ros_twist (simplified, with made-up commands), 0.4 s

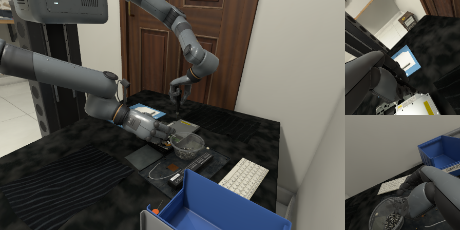R 552 -1 627, 30 81 -50, 94 -35 1, 8, tips 17 29 123, 25 63 125, 6 44 75, -13 40 66. L 422 256 616, -4 -3 -100, 100 3 -4, 8, tips 17 -34 123, 25 -58 124, 6 -59 124, -14 -43 56. Base. Camera 883 -468 960, -50 74 -44, 81 59 7

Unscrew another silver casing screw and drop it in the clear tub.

right_twist: {linear: {x: 0.001, y: 0.000, z: 0.000}, angular: {x: 0.00, y: 0.00, z: 0.00}}
right_gripper: {position: 0.008}
right_thumb: {thumb_x: 0.000, thumb_y: 0.000, thumb_z: 0.000}
right_index: {index_x: 0.000, index_y: 0.000, index_z: 0.000}
right_middle: {middle_x: 0.000, middle_y: 0.000, middle_z: 0.000}
right_ring: {ring_x: 0.000, ring_y: 0.000, ring_z: 0.000}
left_twist: {linear: {x: -0.002, y: 0.003, z: -0.007}, angular: {x: 0.01, y: -0.03, z: -0.16}}
left_gripper: {position: 0.000}
left_thumb: {thumb_x: 0.000, thumb_y: 0.000, thumb_z: 0.000}
left_index: {index_x: 0.000, index_y: 0.000, index_z: 0.000}
left_middle: {middle_x: 0.000, middle_y: 0.000, middle_z: 0.000}
left_ring: {ring_x: 0.000, ring_y: 0.000, ring_z: 0.000}
cmd_vel: {linear: {x: 0.000, y: 0.000}, angular: {z: 0.000}}
